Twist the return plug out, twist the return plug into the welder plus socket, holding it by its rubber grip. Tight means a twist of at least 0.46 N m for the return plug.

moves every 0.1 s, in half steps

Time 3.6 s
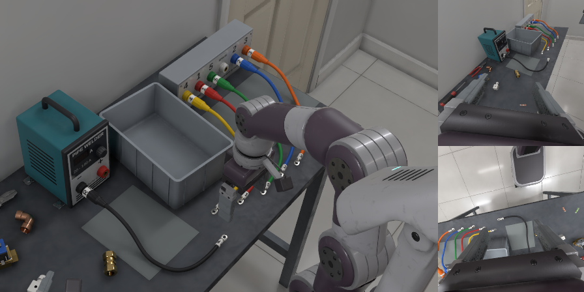C547 R536761456500600500436500424094e566670404 L462762405502549587593531480094e493676336

R501498498 L501498498
R497500501500502500500
R486502503500512504500
R466504512500526512500 L500500500
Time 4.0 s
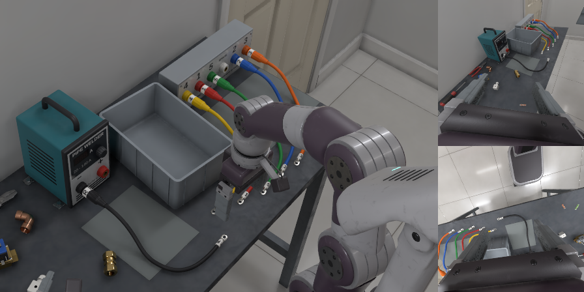C547 R533761456498600499431498428094e565670405 L463762405502549587593531480094e493676336

R445506522497544519500
R424508529493562526500
R404512538487580532500
R390514545482594536500
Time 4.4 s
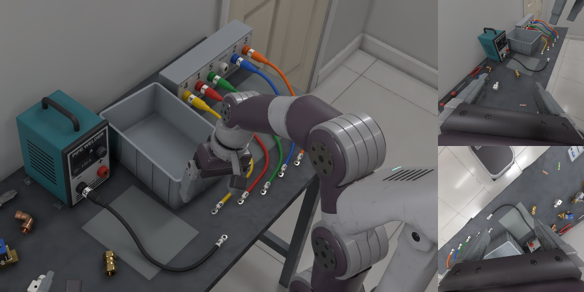C547 R516764463479598498407479471094e560671413 L463762405502549587593531480094e493676336

R381516554476606541500
R378516559466616545500
R380518563458620547500
R387520565450622548500
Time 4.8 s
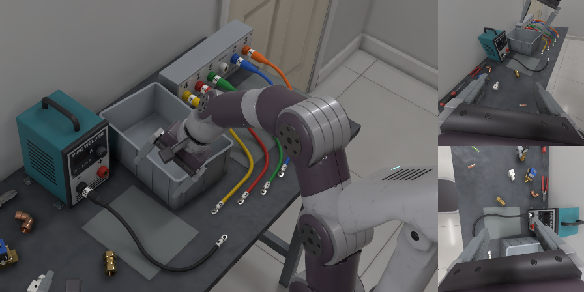C547 R490768476451587503429458556094e551677426 L462762406502549587593531480094e493676336

R399522563444622550500
R416524560439616551500
R432524554437608550500
R448526547437598545500
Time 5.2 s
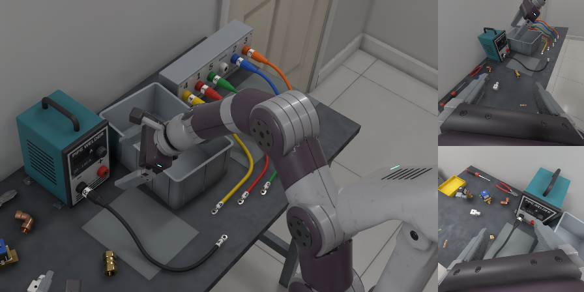C547 R473774489432572516509486599094e543685436 L462762406502549587593531480094e493676336

R462524540441586543500
R475522531449572538500
R485520523459556530500
R490514515469540523500
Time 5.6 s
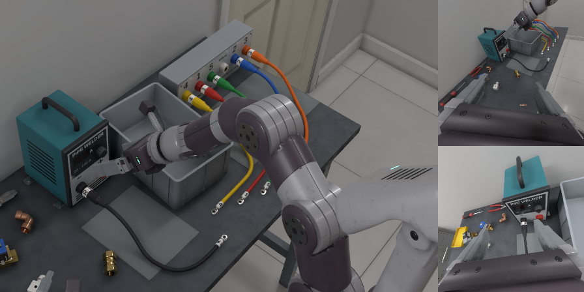C547 R467779495427562527553527580094e538692441 L462762406502549587593531480094e493676336

R495506508481524514500
R501502503493512507500
hold
hold
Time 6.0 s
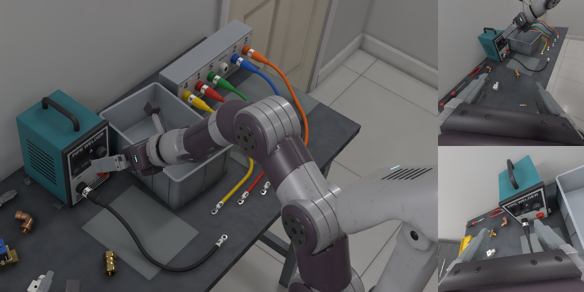C547 R467780496426560530558534574094e537693442 L462762406502549587593531480094e493676336

hold
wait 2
R501504498 L501504498
R501516498e500518500 L501516498e500518500
R501530498e500534500 L501532498e501534498
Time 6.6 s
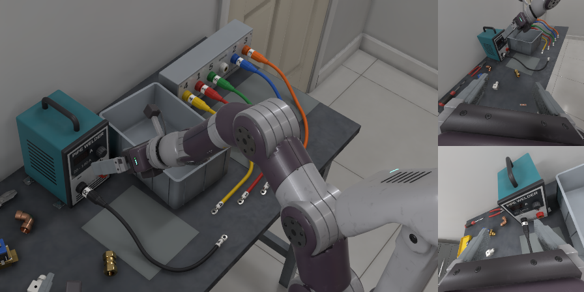C547 R467783496426560529558534574094e537695442 L462765406502549587593531480094e493677336

R501542498e500544500 L501544498e499544502
R501548498e498548503 L501548498e492546505
R501550498e498548503 L501548498e495546504
R501544498e499546502 L502546497e497546501
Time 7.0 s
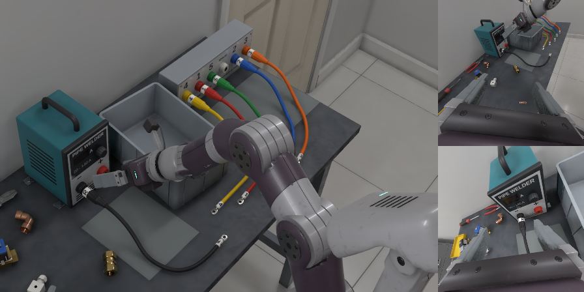C547 R467794496426560529558534574094e537705442 L462775406502549587593531480094e492687337

R501540498e501542498 L502542497e501544498
R502540497e501544498 L502540497e501544498
R502542497e500546500 L501542498e499544502
R501540498e500544500 L501542498e500544500
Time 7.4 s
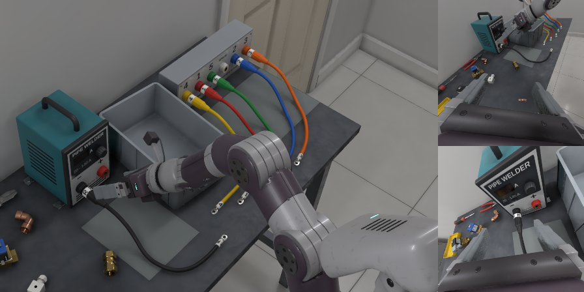C547 R467803496426560530557534574094e537715442 L462785405502549587593531480094e492697336

R500540500e499544502 L500542500e500544500
R501536498e500540500 L501536498e504542498
R501526498e503534495 L501526498e510536495
hold
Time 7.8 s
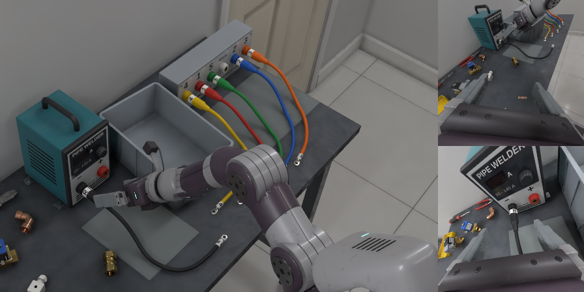C547 R467810496426560530558534574094e537723442 L462792406502549587593531480094e493705336

hold
R501498498
L501502498
hold
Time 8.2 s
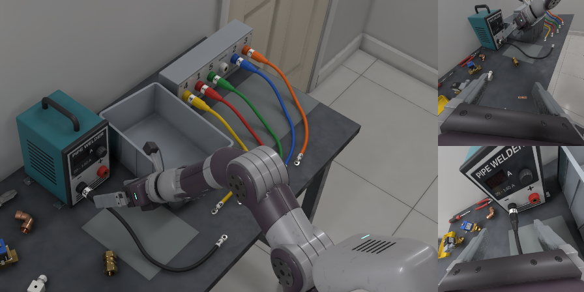C547 R467810496426560530558534574094e537723442 L462792406502549587593531480094e493706336

R498502499500500500470
R482526510496500502500
R462552525494502506460
R451558528492502509481
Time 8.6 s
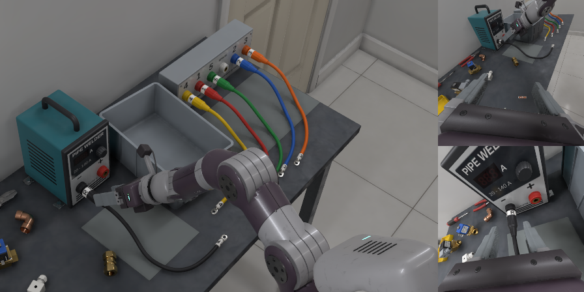C547 R461817499425560528557538573044e533729446 L462792405502549587593531480094e493706336

R450548522490500508488
R461530513494500506500
R474516507497502505500
R489506502
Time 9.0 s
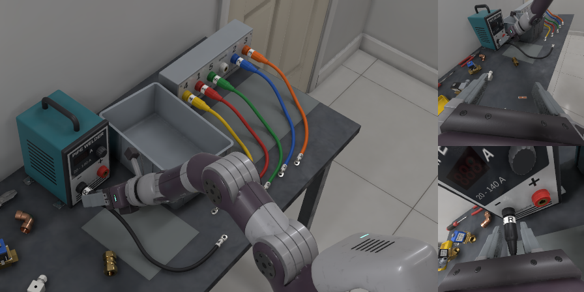C547 R454824502423558525556544570040e528739451 L462792405502549587593531480094e493706336

hold
R500498500
R500498500500500500460
hold
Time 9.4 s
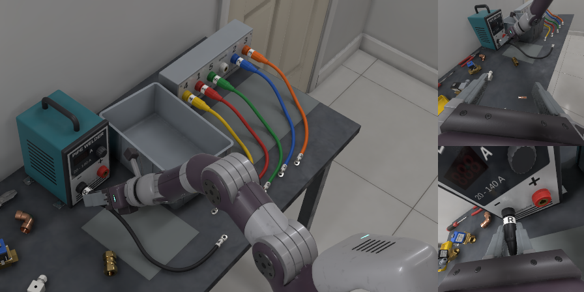C547 R453824502423558525556544570024e527739451 L462792405502549587593531480094e493706336

R501498498
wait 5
R501496498
hold
hold
R503496499513500492500
R502496501525500480500
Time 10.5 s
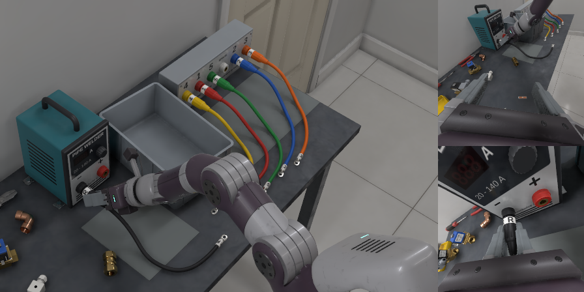C547 R453824502424559527557541571024e527739450 L462792406502549587593531480094e493706336

R502496501534500474500
R502496501534500474500
R502496501534500474500
R502496501532500476500
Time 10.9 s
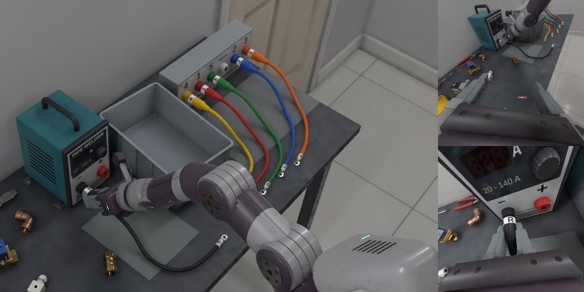C547 R454824503435564541562513578024e525738444 L462792405502549587593531480094e493706336

R502496501525500480500
R500496500516498486500e515534467 Le499500502
R500496500514498490500
R498496499514498490500
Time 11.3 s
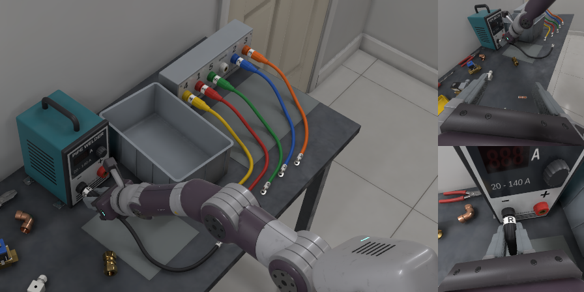C547 R454824504443564551562494578024e529746436 L462792405502549587593531480094e493706336

R498496496515498488500
R500496496521498483500
R500496496527498480500e505552470 Le499500502
R500496496530498476500e490522482 Le498500503
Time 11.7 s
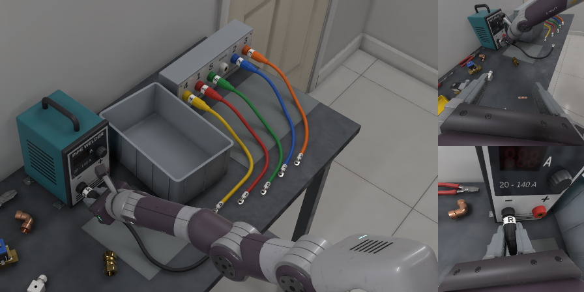C547 R455824504450562560560475576024e534763428 L462792406502549587593531480094e493706336

R502496497530498476500e484508487
R502496497530498476500e484506487 Le498500503
R503494495530500476500e484508487 Le495500504
R503494495530500476500e482506491
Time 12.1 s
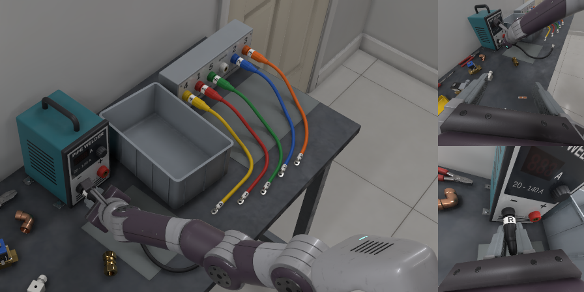C547 R455824505461555574553448567024e531766425 L462792406502549587593531480094e493705336

R502494494530500476500e481506492
R502494494530500476500e478506493
R502494494530500476500e477502495
R502494494532500476500e473500497
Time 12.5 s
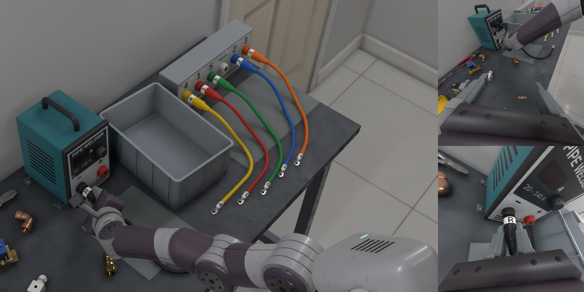C547 R455823505470543585542426553024e526767424 L462792406502549587593531480094e492705336

R502494494532500476500e472502499 Le507506497
R501494491530500476500
R501496491527500480500e478512498
L502496497
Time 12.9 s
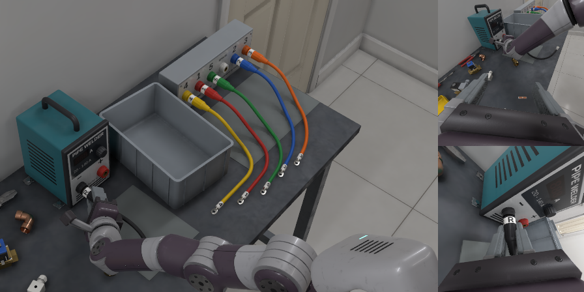C547 R456823505476528593527410534024e521769424 L462792406502549587593531480094e493705336

hold
hold
hold
hold
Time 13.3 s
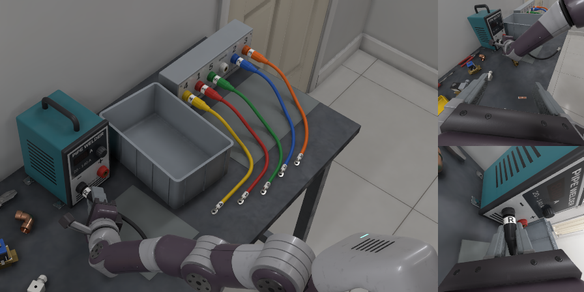C547 R456823505476527593526409533024e520768424 L463792406502549587593531480094e493705336

R499498490
hold
R502498489
R510496488
R518496483
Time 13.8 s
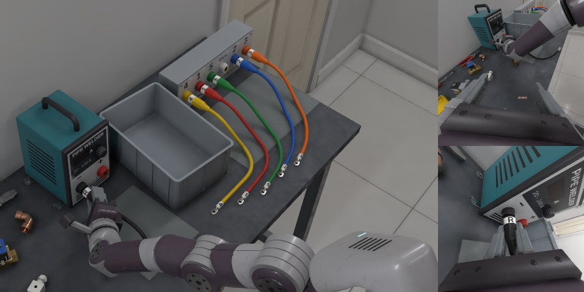C547 R456823505476527593526409533024e521768424 L462792406502549587593531480094e493705336

R527496477503500499500
R534496474e514486490
R543496478e512480496 Le499502502
R555496493e513480502
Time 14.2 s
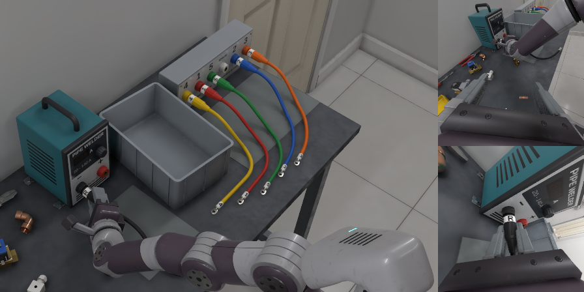C547 R458823504473527593525409533024e523765423 L461792406502549587593531480094e493705335

R570496517e515482517 Le493504503
R554496549e510492528
R535510561e511502531
R521506549
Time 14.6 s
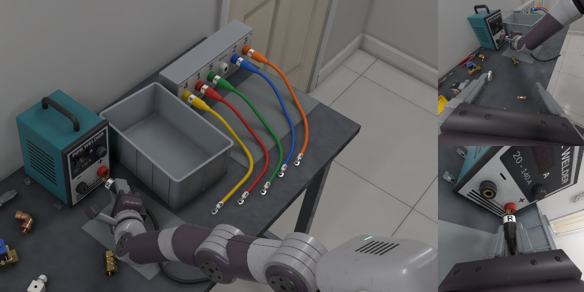C547 R469822514476526594526409532024e526763427 L463792406502549587593531480094e493706336

R510500528
R507496512
R503494502
hold
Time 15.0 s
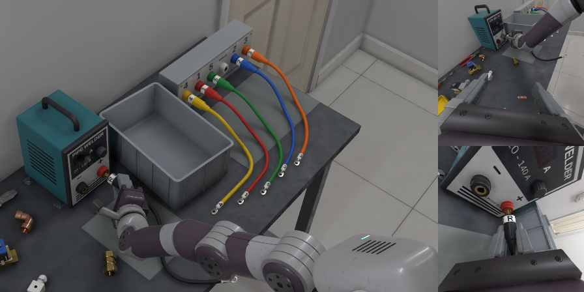C547 R470822516476526594526409532024e527764430 L463792405502549587593531480094e493705336

hold
hold
R503500499498504499500
R506502499495508497500
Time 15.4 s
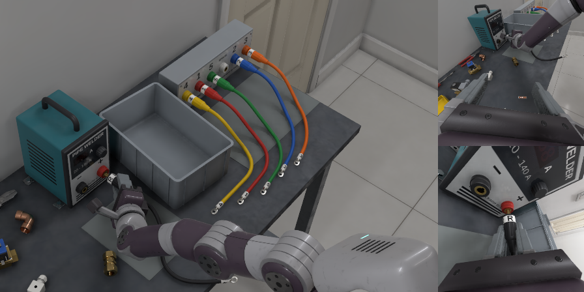C547 R470823516479528594526409533024e526764430 L462792405502549587593531480094e493705336

hold
R501500498498502499500
R501498498
hold
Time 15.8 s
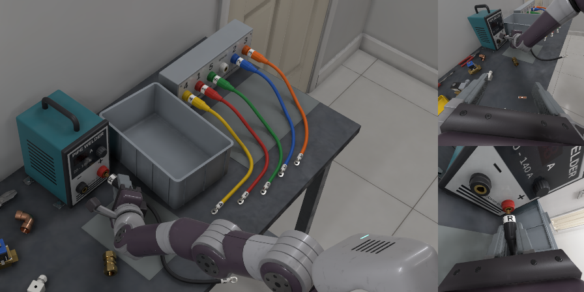C547 R470823516481529594526409534024e525763430 L462792405502549587593531480094e493705336

hold
R502496501499500502500
hold
R498496503
